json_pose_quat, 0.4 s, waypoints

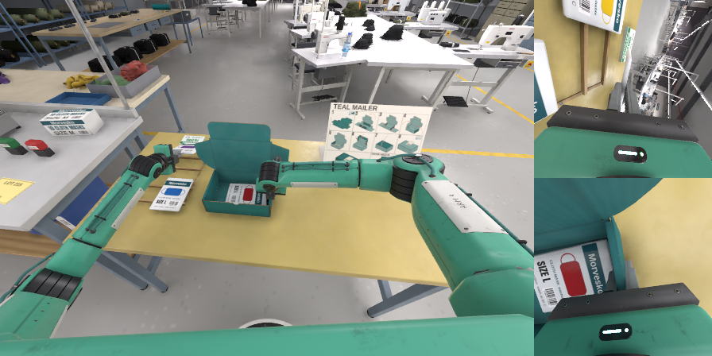R 638 -42 18, 37 -5 -93, -14 -99 0, 9. L 798 353 117, 89 -11 -44, 44 -3 90, 8. Base. Camera 135 -2 646, 69 -3 -72, -4 -100 0
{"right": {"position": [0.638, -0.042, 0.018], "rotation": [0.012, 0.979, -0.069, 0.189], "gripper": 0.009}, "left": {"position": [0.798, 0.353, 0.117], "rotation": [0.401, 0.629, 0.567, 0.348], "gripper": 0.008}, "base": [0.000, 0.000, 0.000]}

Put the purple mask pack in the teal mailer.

{"right": {"position": [0.639, -0.043, 0.017], "rotation": [0.012, 0.978, -0.069, 0.197], "gripper": 0.007}, "left": {"position": [0.663, 0.398, 0.158], "rotation": [0.417, 0.660, 0.532, 0.327], "gripper": 0.000}}
